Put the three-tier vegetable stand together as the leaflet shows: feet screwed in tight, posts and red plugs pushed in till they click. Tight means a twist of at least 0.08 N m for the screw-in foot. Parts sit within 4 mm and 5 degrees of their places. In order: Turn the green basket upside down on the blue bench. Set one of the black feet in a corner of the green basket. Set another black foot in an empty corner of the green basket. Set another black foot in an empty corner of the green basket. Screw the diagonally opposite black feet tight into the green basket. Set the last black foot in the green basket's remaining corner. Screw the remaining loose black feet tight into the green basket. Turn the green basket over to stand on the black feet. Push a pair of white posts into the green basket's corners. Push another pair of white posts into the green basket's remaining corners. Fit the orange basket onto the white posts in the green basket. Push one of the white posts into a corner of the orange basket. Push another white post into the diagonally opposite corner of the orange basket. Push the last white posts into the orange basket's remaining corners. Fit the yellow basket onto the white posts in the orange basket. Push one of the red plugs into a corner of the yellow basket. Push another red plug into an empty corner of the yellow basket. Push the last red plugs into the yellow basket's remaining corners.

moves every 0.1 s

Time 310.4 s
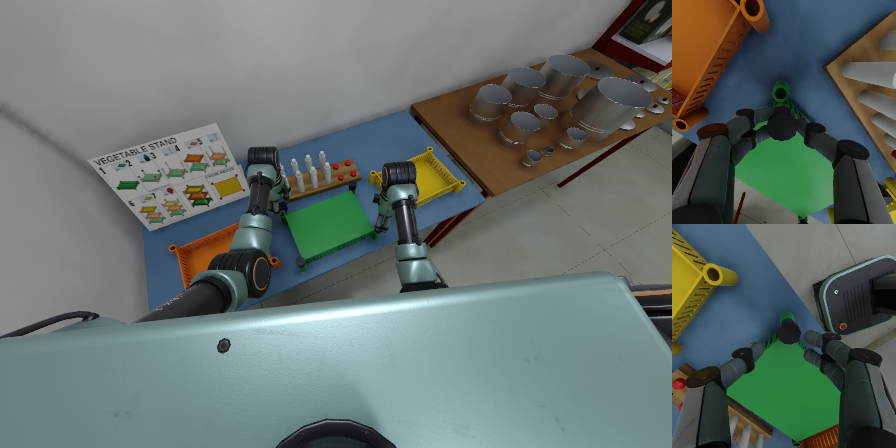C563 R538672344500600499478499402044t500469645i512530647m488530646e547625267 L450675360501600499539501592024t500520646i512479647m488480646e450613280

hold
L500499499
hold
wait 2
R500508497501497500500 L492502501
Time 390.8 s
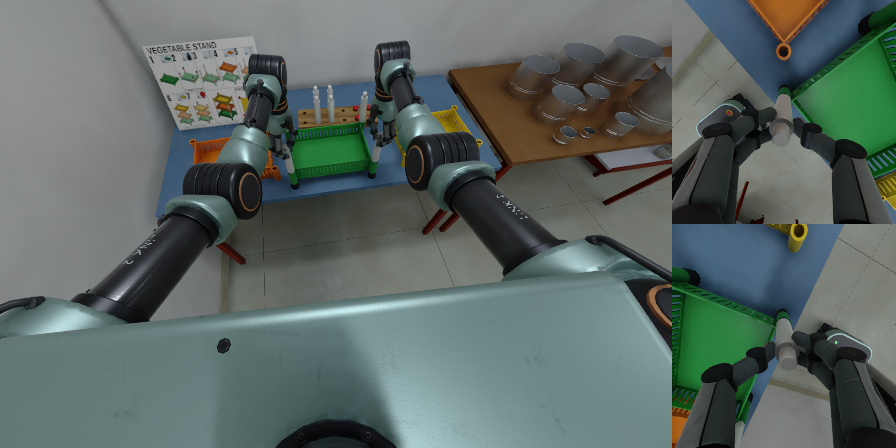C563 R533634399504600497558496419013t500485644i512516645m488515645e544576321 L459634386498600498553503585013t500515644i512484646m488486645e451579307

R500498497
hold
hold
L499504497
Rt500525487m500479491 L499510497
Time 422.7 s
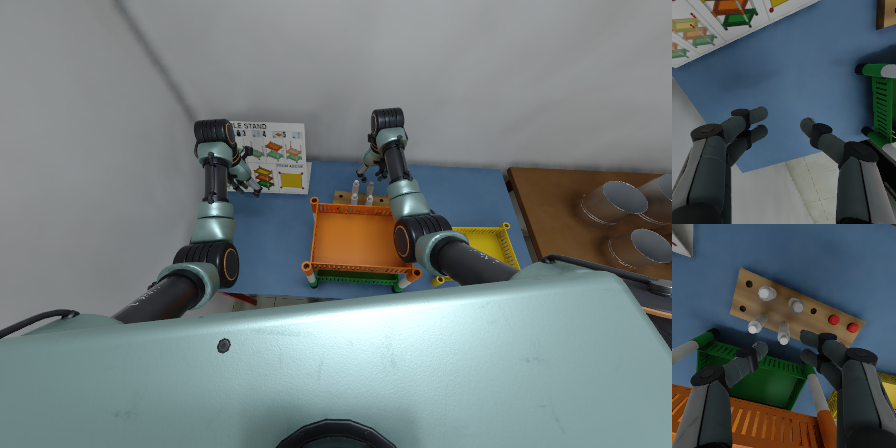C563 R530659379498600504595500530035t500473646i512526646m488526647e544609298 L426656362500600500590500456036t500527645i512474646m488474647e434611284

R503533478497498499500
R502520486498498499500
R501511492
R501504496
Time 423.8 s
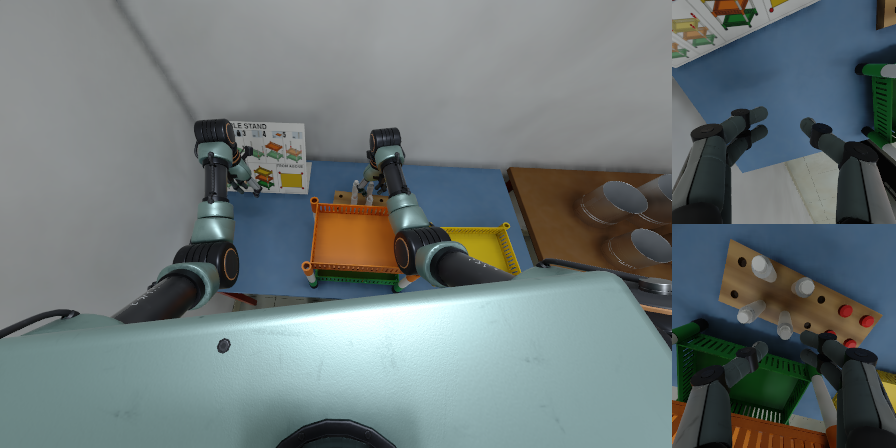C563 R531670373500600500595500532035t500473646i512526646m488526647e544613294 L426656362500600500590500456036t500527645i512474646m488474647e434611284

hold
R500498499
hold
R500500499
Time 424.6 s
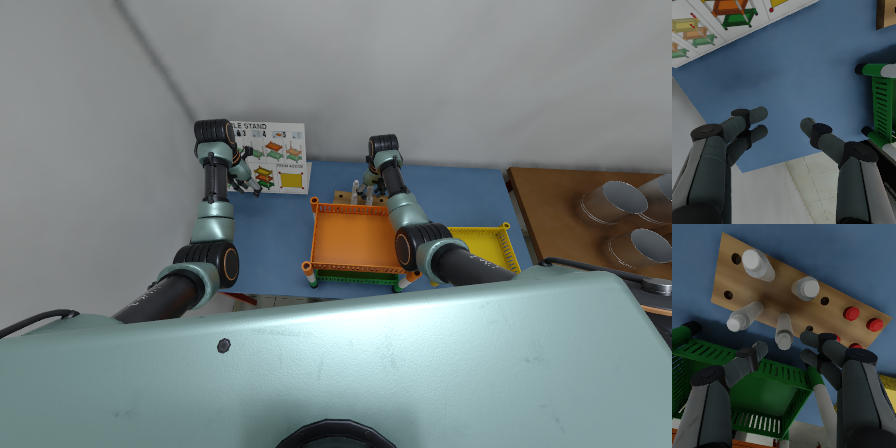C563 R532679373500600499595501532035t500473646i512525646m488526647e545612295 L426656362500600500590500456036t500527645i512474646m488474647e434611284

R500524499t500512500i500489500m500488500
R501519498501500500500t500512500m500488500
R501512498t500506500i500490500m500493500
Ri500501500m500499500
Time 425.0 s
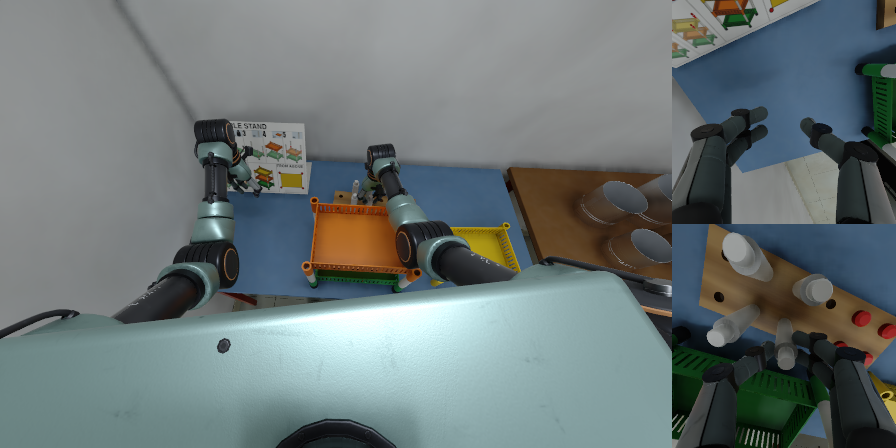C563 R532685374500600500595500533017t500482646i512516647m488517647e545611296 L426655362500600500590500456036t500527645i512474646m488474647e434611284

Rt500513495i500494498m500492497
Rt500523489i500486494m500484493
Rt500526486i500482492m500480491
Rt500523488m500481492
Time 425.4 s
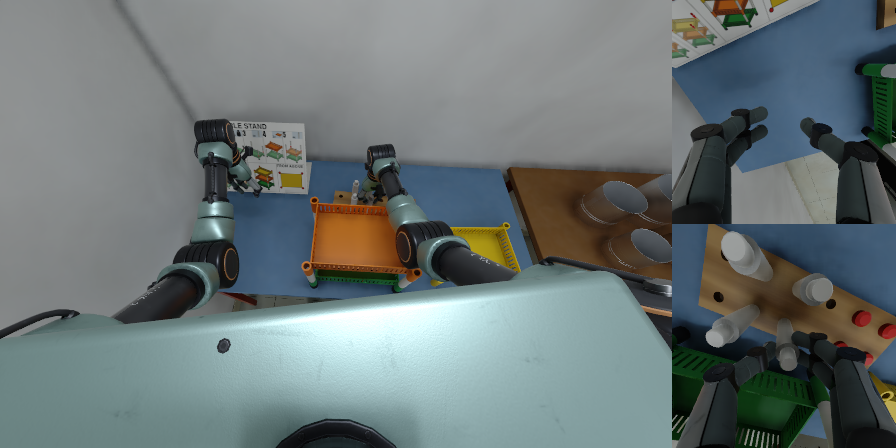C563 R532686373500600500595500532014t500485645i512516646m488517646e545611296 L426656362500600500590500456036t500527645i512474646m488474647e434611284

R500498498m500480492
R500490498t500523488i500482493
R500481499m500479491
R500474500
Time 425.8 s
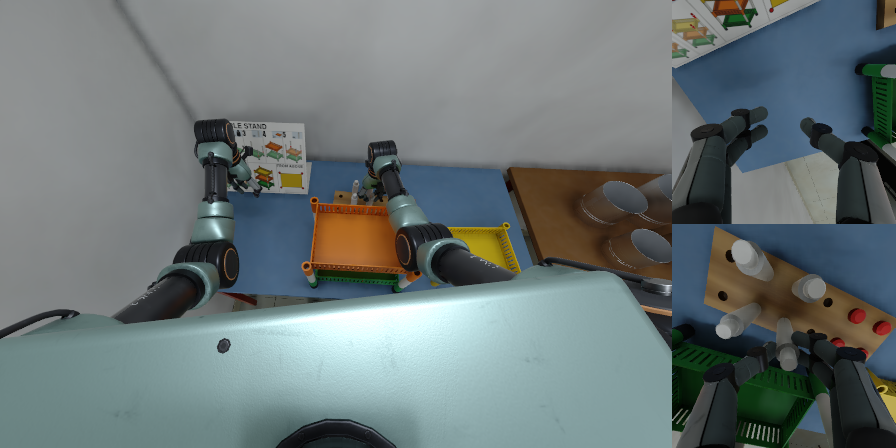C563 R532681373500600500595500532014t500485645i512516646m488517646e545612295 L426656362500600500590500456036t500527645i512474646m488474647e434611284

R500469499
R500464499
R500463499
R500470499
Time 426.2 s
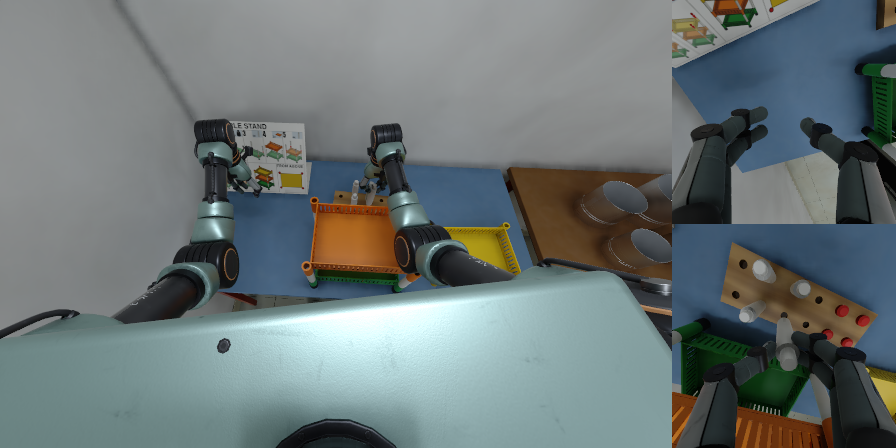C563 R532666373500600500595500532014t500485645i512516646m488517646e544612294 L426656362500600500590500456036t500527645i512474646m488474647e434611284

R500479499
R500488499
hold
hold
hold
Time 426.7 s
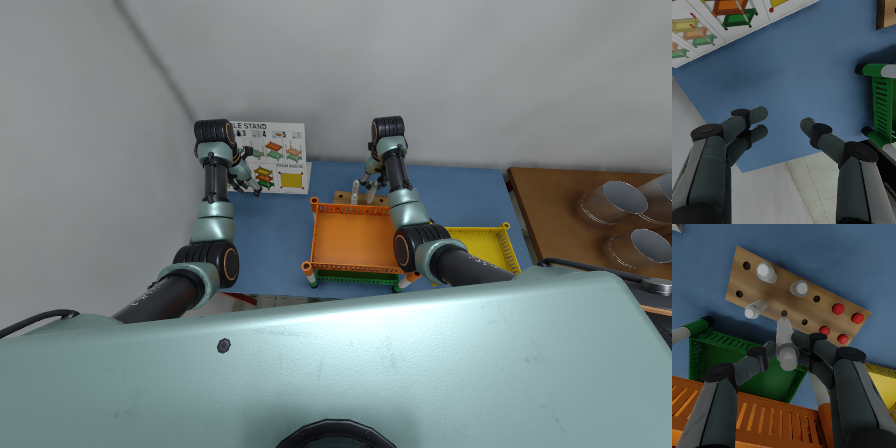C563 R532662373500600500595500532014t500485645i512516646m488517646e544612295 L426656362500600500590500456036t500527645i512474646m488474647e434611284

B501499497
B502495487
B504489472
B506483458
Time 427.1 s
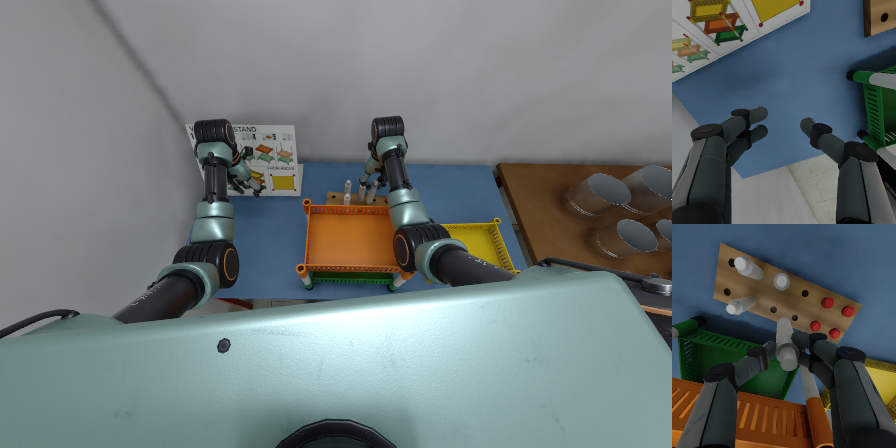C563 R532662374500600500595500532014t500485645i512516646m488517646e544612296 L426656363501600500590499456036t500527645i512474646m488474647e434611283

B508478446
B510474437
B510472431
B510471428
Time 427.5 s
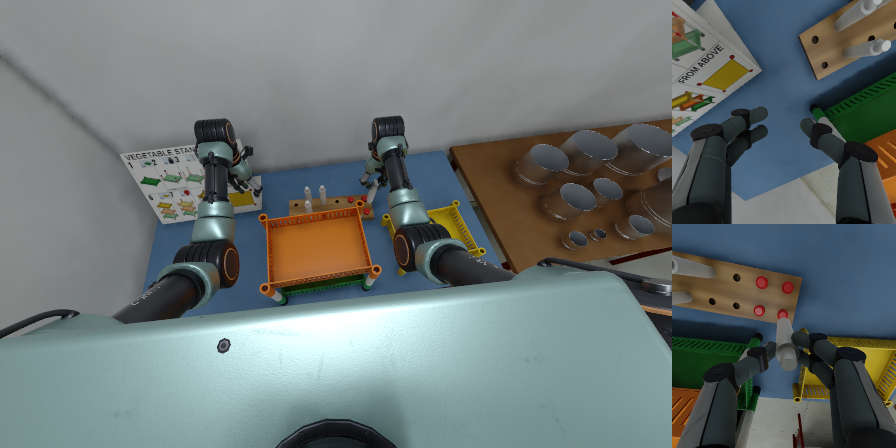C563 R532662373500600500595500532014t500485645i512516646m488517646e540612294 L426656362500600500590500456036t500527645i512474646m488474647e431611280

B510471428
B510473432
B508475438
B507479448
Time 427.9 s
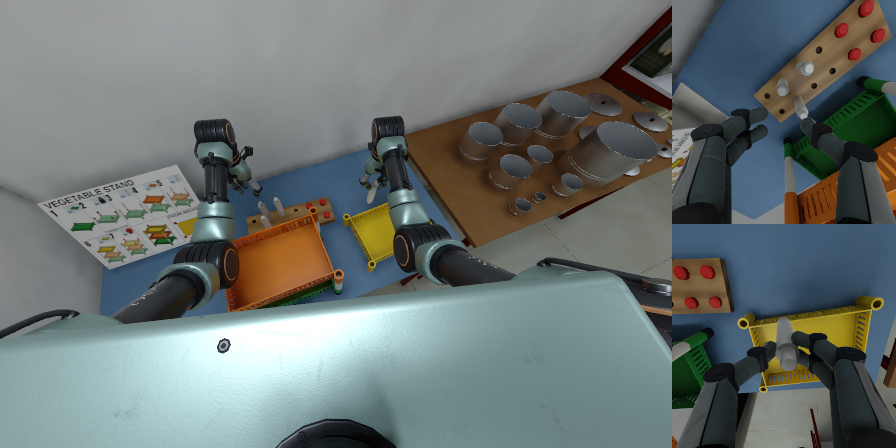C563 R531662373499600500595501532013t500486645i512514645m488517647e541612294 L425656362500600500590500456036t500527645i512474646m488474647e431611281

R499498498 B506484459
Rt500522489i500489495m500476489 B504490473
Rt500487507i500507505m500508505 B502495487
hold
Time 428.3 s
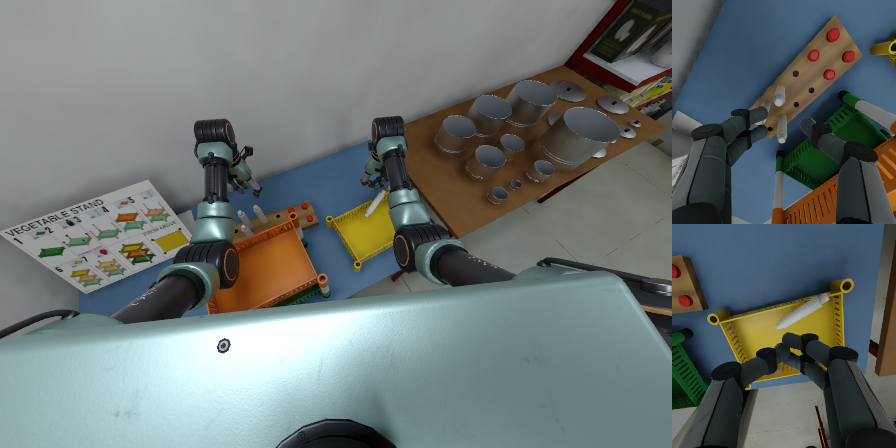C563 R531662373499600500595501533000t500495642i512508644m488507644e543612294 L425655362500600500590500456036t500527645i512474646m488474647e433611283

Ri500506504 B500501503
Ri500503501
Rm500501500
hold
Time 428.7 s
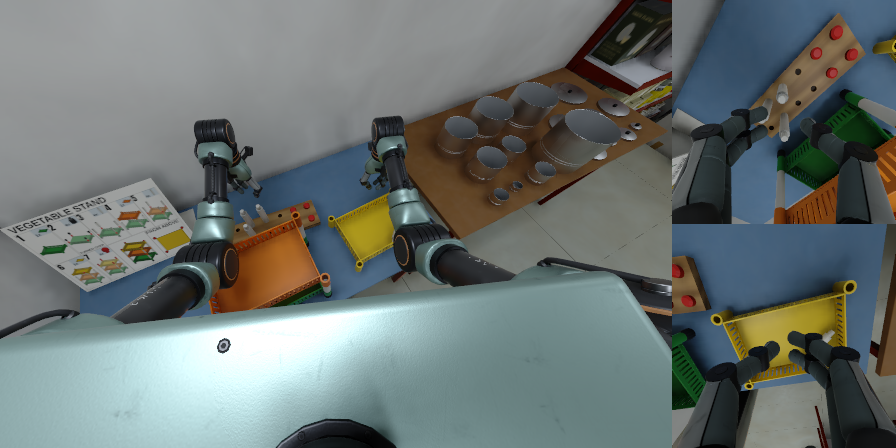C563 R532662373500600500595500532009t500487645i512512647m488512647e544612295 L426656362500600500590500456036t500527645i512474646m488474647e434611284

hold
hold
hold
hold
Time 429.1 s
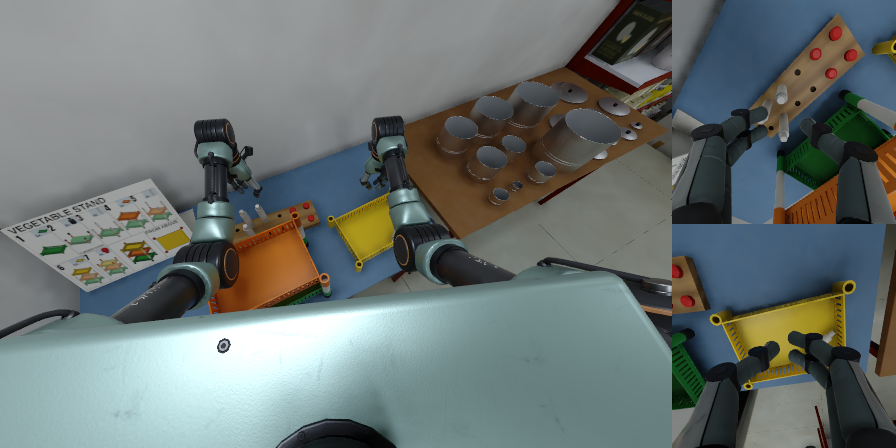C563 R532662373500600500595500532009t500487645i512512647m488512647e544612295 L426656362500600500590500456036t500527645i512474646m488474647e434611284

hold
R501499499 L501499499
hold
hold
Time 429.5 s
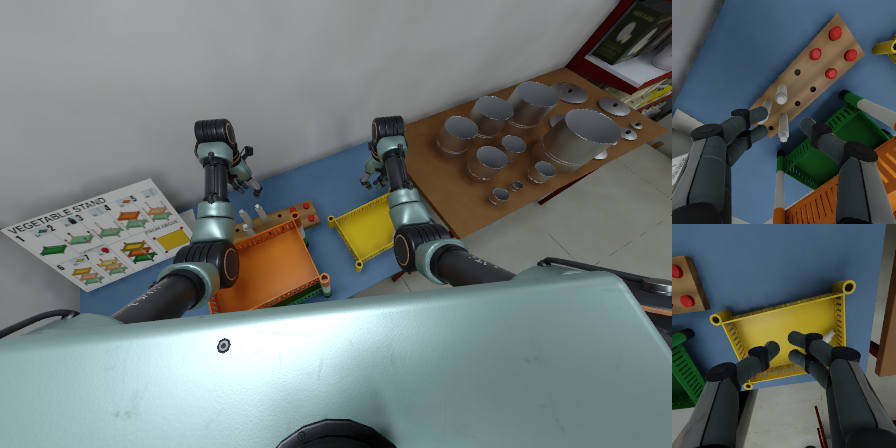C563 R532662373500600500595500532009t500487645i512512647m488512647e544612295 L426656362500600500590500456036t500527645i512474646m488474647e434611284

hold
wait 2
R507506495500504499500t500491500i500508500m500509500
R515514491499509499500t500485500i500515500m500515500
R523523487498514498500t500487500
